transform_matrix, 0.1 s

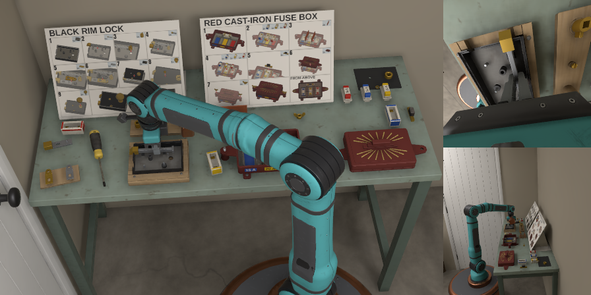R 261 536 47, 0 -2 -100, 93 36 0, 7. Camera -770 -70 1521, 58 22 -78, 31 -95 -4
matrix: -0.364 0.932 0.003 0.261 0.931 0.364 -0.016 0.536 -0.016 -0.003 -1.000 0.047; gripper: 0.007

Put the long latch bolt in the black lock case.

matrix: -0.366 0.931 0.003 0.262 0.930 0.366 -0.016 0.536 -0.016 -0.003 -1.000 0.040; gripper: 0.000
